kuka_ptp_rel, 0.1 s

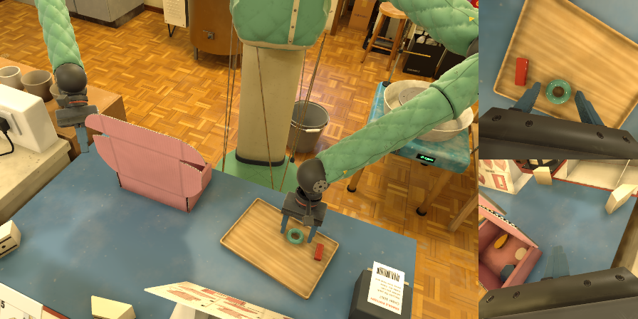R joints 81 88 -111 115 62 -18 18, 662 -532 141, 65 29 -70, 41 -91 0, 0. L joints 88 32 -121 96 73 -52 58, 790 110 31, 17 -5 -98, -26 -97 0, 67. Torso joints 797. Camera 1379 -35 888, -71 -4 -71, -11 99 5

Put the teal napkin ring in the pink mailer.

R: PTP_REL {A1 -0.03, A2 -0.01, A3 -0.03, A4 -0.01, A5 -0.11, A6 0.06, A7 0.09}
L: PTP_REL {A1 -0.20, A2 -0.14, A3 -0.12, A4 -0.13, A5 -0.44, A6 0.16, A7 0.29}
L: GRIP(39.1)
